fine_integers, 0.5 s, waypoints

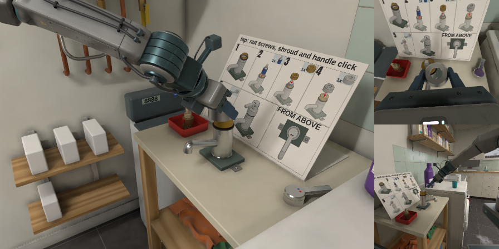R 618 -104 952, 73 -10 -68, -16 -99 -1, 56. Base. Camera 97 -405 1235, 70 54 -47, 61 -80 -1
61773,-10384,95173,28257,-2303,12354,5619,0,0,0

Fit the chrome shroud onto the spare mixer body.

67089,-8212,94387,28317,-2084,12511,4620,2,0,-8
